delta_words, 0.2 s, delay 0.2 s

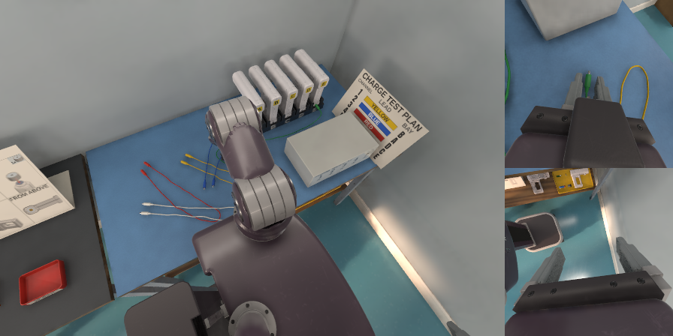R 399 480 -49, 16 90 41, 89 -30 33, 94. L 36 904 481, 73 66 -18, -23 -1 -97, 25. Base. Head 63 63. Camera 933, 0 89 45, 100 0 0

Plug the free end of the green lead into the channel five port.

R right 0 tipaway 0 L right 1 down 11 tipaway 0
